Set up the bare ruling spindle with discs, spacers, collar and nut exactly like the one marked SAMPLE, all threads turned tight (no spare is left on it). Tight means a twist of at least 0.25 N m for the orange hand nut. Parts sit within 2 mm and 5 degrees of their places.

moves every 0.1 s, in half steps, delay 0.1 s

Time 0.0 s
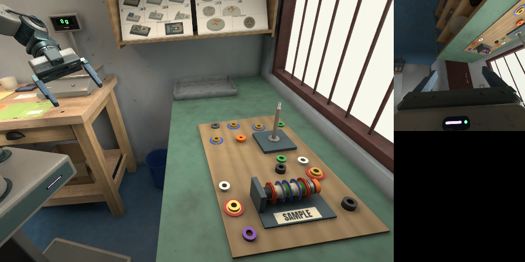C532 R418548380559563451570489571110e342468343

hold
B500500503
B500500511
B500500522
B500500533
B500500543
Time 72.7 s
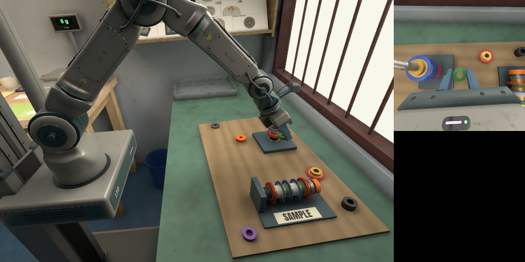C532 R570598399551586511521500402032e470495381

R501404551500492500500
R503416565500490500500
R505432573500490500500
R506462569
R502488555500496500500
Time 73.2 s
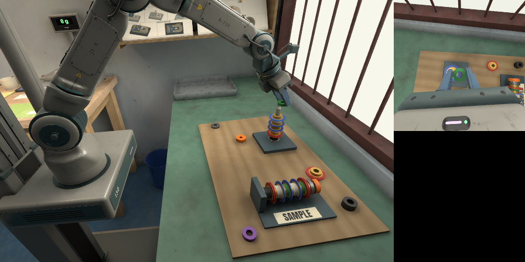C532 R570579415550586514528499404032e464491385

R502502531
R500502508
R500500500502500499500
hold
hold
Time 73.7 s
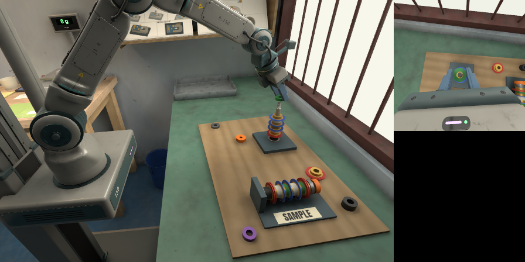C532 R571579420550586515530500404032e464492389

R500510500
R498520501
R500528500
R500528500
R499530498
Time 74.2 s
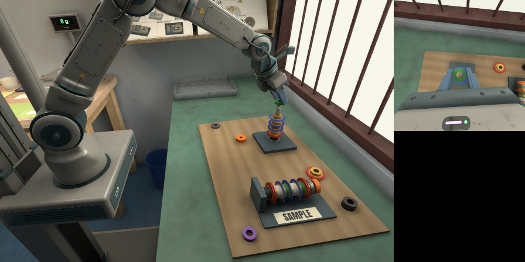C532 R570583420549586515530500404032e465493389

R500532500
R500536500
R500536500
R499530498
R499520498
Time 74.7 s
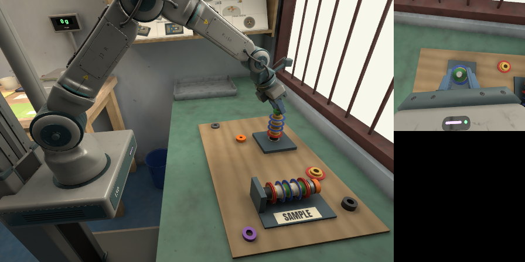C532 R570592420549586515530500404032e468496390

R500508500
R500502500
hold
hold
R500500500500500500518
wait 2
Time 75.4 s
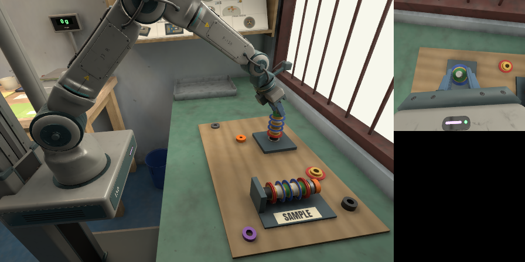C532 R570594420549586515530500404041e469497390

hold
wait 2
R479496485
R460494467500504500500
R466492441500518500500
R485500419500530500500
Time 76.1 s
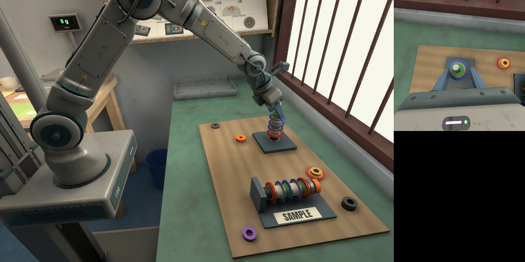C532 R565593415550585514527500404050e465492388

R508510413500536500500
R529514412499538498500
R543524418499536498500
R549532425500536500500
R552538429500538500500
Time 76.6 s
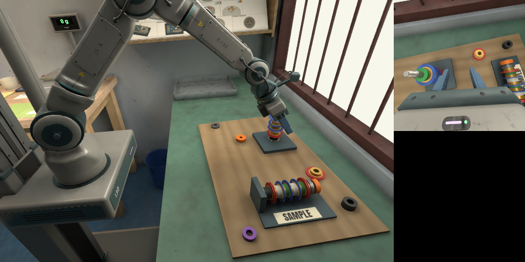C532 R570597394553585498497500400050e467495391

R552546437499538498500
R550554446499536498500
R548560454499536498500
R538554465499530498500
R527544478499522498500
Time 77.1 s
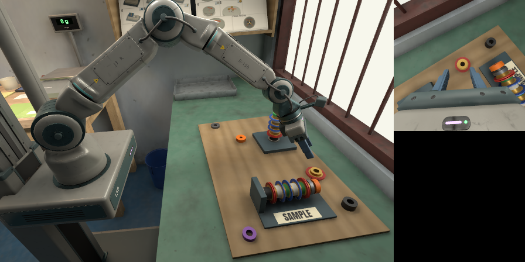C532 R585612377549585478459500409050e482517399

R514522490499512498500
hold
hold
R498500499
R501502498
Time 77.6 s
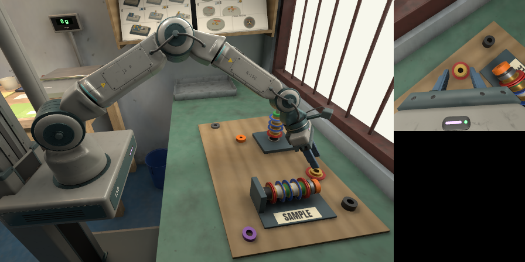C532 R588616375547584474452500412050e484522401

R510508491
R517518485
R513532488
R507540496
R502532499
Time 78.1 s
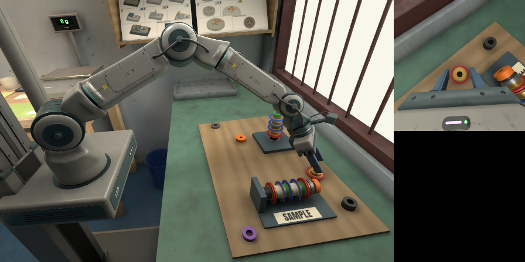C532 R590620373547584474453500412050e487526399

R500520500
R500508500
hold
hold
R498500501500500500460
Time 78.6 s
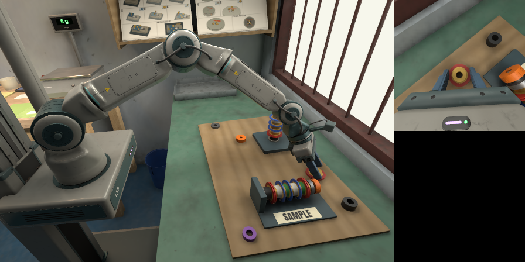C532 R590625373548584475453500412050e488529399

R498500501500500500460
R500500500500500500460
hold
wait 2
R499476502
R496452507500498500500
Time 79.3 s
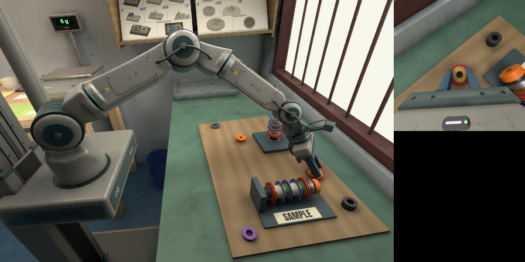C532 R590625373547584474453500412033e488529399

R492426519500490500500
R488414532500480500500
R483412539500472500500e462426489
R481414546500466500500
R481418553500466500500
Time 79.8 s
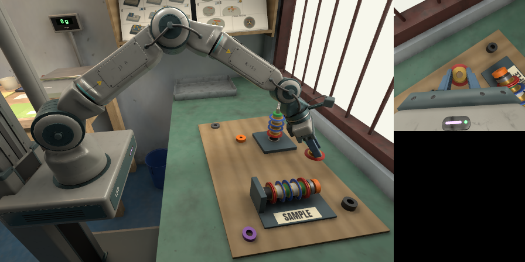C532 R588606379551584481465500406033e481514397

R478422558500466500500
R474428565500466500500
R470434568500464500500
R469440572500464500500
R468448577501466502500
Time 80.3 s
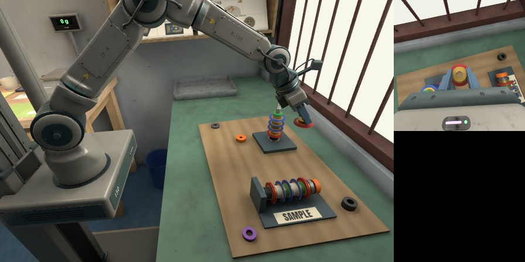C532 R581586396554584499498500400033e470498391

R464462584501466502500
R464476582500468500500
R470488568500476500500
R480496549500486500500
R488502526
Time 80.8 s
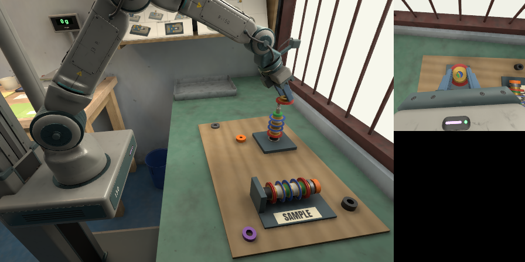C532 R572576417552584514527500404033e463491389

hold
hold
hold
R500510500
R500520500
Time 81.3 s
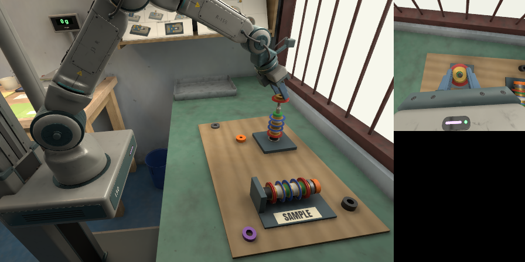C532 R570577420551584516529500404033e462490390

R499526498
R499526498
R498526501
R500526500
R500526500
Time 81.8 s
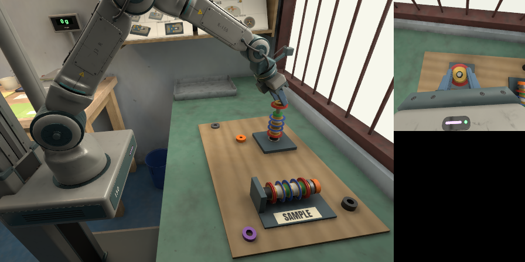C532 R570584420551584516529500404033e465493391

R499526498
R499522498
R500516500
R500508500
hold
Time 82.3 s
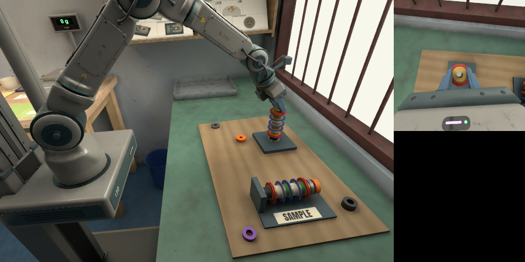C532 R570590420551584516529500404033e467495391

hold
R500500500500500500525
hold
hold
hold
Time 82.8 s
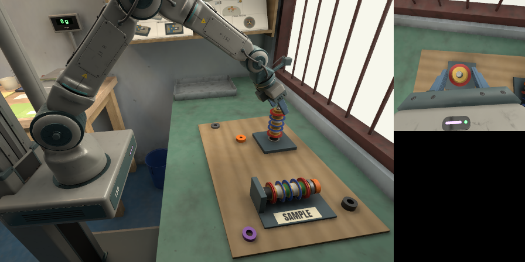C532 R570590420551584516529500404058e467495391

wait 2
R479500506
R454500514500498500500
R432500526500494500500
R420508535499490502500
R417516545499486502500
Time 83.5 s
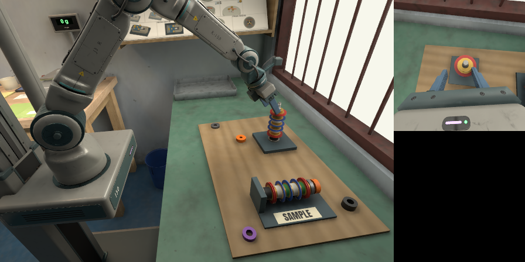C532 R562591423551584517531500405058e462491392

R416524551499484502500
R419530552499484502500
R423536553499484502500
R427540554499484502500
R429544554499484502500
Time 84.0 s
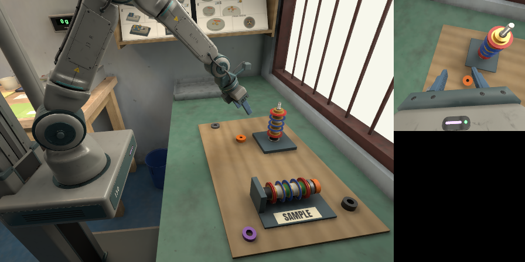C532 R537599438546586523546499411058e453486397

R431548553499484502500
R431550553499484502500
R435552550499484504500
R439550545501484502500
R451542534501488502500
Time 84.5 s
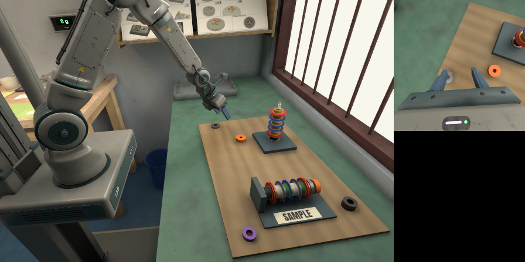C532 R520611451541587528558499418058e452489404

R464528522501492502500
R480514511
R495504503500498500500
hold
hold
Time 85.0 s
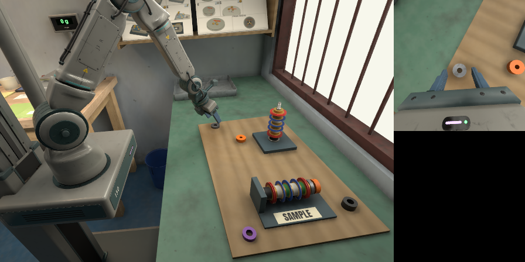C532 R512617456538587531563500422058e453491408

R507514504
R513528511
R513536511
R508536506
R505526503
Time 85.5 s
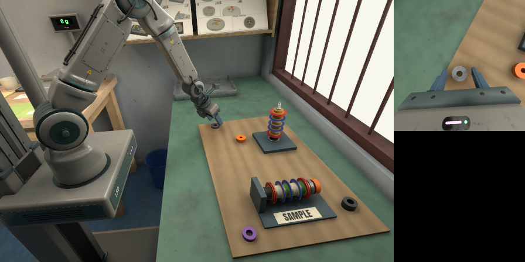C532 R514623458538587531563500423058e458497411

R502516501
hold
hold
R499498498500500500460
R499500498500500500460
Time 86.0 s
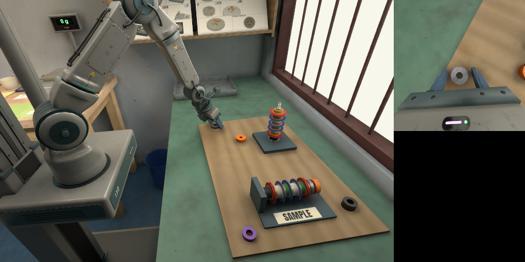C532 R514627458538587531563500423058e459498412

R500500500500500500460
R500500500500500500490
R500500500500500500490
R500500500500500500490
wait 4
R507474494
R515448488
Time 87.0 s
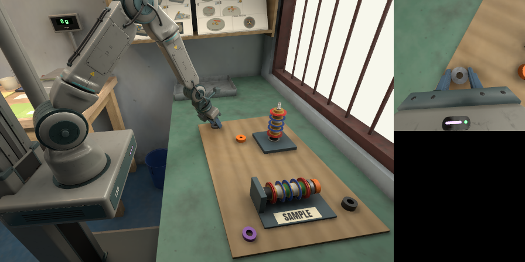C532 R514626458538587531563500423040e459498412

R533428475500504500500
R551418466500510500500
R563418457500514500500
R566424452500516500500
R572428450500518500500
